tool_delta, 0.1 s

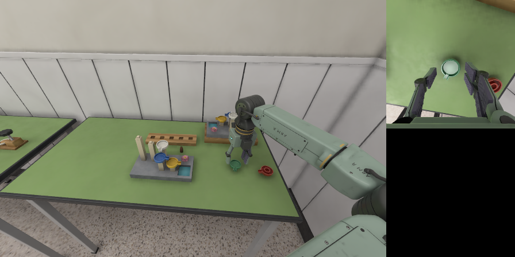R 182 479 435, 0 100 0, 99 0 16, 62. Base. Camera 531, 0 59 81, 100 0 0

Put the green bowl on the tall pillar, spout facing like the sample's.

R499501504500500500500
